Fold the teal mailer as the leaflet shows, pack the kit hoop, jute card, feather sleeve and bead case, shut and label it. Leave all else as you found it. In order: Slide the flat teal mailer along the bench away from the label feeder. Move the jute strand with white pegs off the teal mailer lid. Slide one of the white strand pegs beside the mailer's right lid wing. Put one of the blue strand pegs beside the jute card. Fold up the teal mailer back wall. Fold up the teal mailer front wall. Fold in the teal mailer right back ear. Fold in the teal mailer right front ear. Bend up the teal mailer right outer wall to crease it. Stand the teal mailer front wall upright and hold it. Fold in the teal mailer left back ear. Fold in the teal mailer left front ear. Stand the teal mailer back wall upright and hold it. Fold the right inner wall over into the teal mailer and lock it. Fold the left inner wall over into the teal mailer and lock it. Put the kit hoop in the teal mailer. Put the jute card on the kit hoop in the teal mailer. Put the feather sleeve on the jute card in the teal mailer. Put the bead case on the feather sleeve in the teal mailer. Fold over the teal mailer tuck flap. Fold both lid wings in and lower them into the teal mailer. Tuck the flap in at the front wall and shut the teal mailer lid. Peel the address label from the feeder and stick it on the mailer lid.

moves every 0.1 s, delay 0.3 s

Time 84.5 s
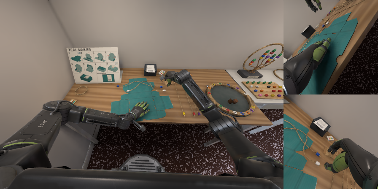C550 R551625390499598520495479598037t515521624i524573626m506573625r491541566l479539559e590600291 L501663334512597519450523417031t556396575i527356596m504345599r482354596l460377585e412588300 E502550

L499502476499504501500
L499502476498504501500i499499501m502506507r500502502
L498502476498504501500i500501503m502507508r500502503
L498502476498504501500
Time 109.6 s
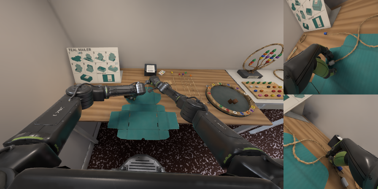C550 R521650414480585549469447579000t514547623i524549625m506553625r490543556l478542551e559590306 L482650369499600501575501434035t514478624i524428626m506428625r490460566l478461559e438577315 E502550

hold
Lt501500500
Lt499494500i500505500m500505500
hold
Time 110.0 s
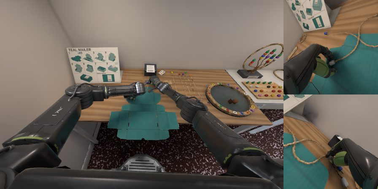C550 R521650414480585549469447579000t514547623i524549625m506553625r490543556l478542551e559590306 L481650369499600501575501434035t516478625i524428626m506428625r490460566l478461559e438576315 E502550

Lt499494500i500506500m500505500
Lt499495500i500506500m500505500
Lt500495500i500506500m500505500
Lt500495500i500506500m500505500
Lt500495500i500506500m500505500
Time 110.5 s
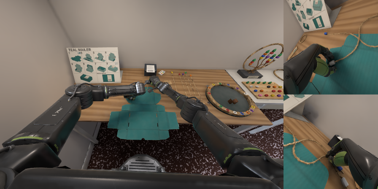C550 R521650414480585549469447579000t514547623i524549625m506553625r490543556l478542551e559590306 L481650369499600501575502434025t515473625i524433626m506433625r490460566l478461559e438576315 E502550

Lt500495500i500506500m500505500
Lt500499500i500502500m500505500
Lt500495498i499503499m500501499
Lt501490497i499504498m500502498r500500498l501500498
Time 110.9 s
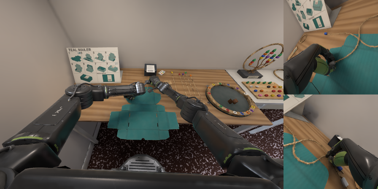C550 R521650414480585549469447579000t514547623i524549625m506553625r490543556l478542551e559590306 L481650369499600501575502434012t515467625i524440626m506439626r490460566l478461559e438576315 E502550

Lt501486495i499506497m500504497r500500497
Lr500500497l501499497
Lt501488496i499507498m500505498r500500497
Lr500500497l501500498
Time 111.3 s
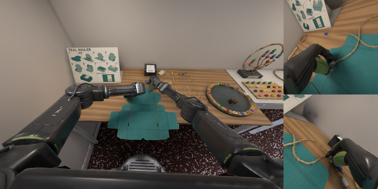C550 R521650414480585549469447579000t514547623i524549625m506553625r490543556l478542551e559590306 L481650369499600501575502434011t515466625i524441626m506440625r490460565l479461558e438576315 E502550

Lr500500497l500500498
hold
L500498499m500506498r500500497l500500498
R501493494 L500493499
